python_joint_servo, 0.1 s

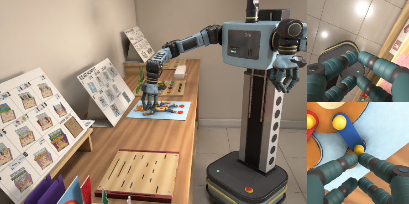R joints 70 37 -77 78 -115 78 138, 595 -214 827, 22 -3 -98, 13 99 0, 0, tips 18 -8 131, 19 8 131, -19 8 130, -19 -8 130. L joints 95 92 -77 128 -79 104 14, 340 354 1005, 0 0 -100, 91 -41 0, 0, tips 19 7 130, 19 -6 131, -19 -8 131, -19 5 130. Torso joints 653. Base. Camera 1260 831 1343, -52 -77 -37, -81 58 -7
right.servo_j([1.221, 0.648, -1.347, 1.360, -2.009, 1.369, 2.410])
right.gripper.move(0.000)
right.move_thumb(0.018, -0.008, 0.131)
right.move_index(0.019, 0.008, 0.131)
right.move_middle(-0.019, 0.008, 0.130)
right.move_ring(-0.019, -0.008, 0.130)
left.servo_j([1.651, 1.605, -1.347, 2.239, -1.380, 1.810, 0.238])
left.gripper.move(0.000)
left.move_thumb(0.019, 0.007, 0.130)
left.move_index(0.019, -0.006, 0.131)
left.move_middle(-0.019, -0.008, 0.131)
left.move_ring(-0.019, 0.005, 0.130)
torso.move(0.653)
base.move(0.000, 0.000, 0.000)

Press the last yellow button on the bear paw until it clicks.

right.servo_j([1.238, 0.733, -1.326, 1.464, -1.962, 1.413, 2.358])
right.gripper.move(0.039)
right.move_thumb(0.018, -0.028, 0.131)
right.move_index(0.019, 0.028, 0.131)
right.move_middle(-0.019, 0.029, 0.131)
right.move_ring(-0.019, -0.028, 0.131)
left.servo_j([1.651, 1.606, -1.347, 2.240, -1.380, 1.810, 0.239])
left.move_thumb(0.019, 0.005, 0.130)
left.move_index(0.019, -0.003, 0.129)
left.move_middle(-0.019, -0.005, 0.129)
left.move_ring(-0.019, 0.001, 0.128)
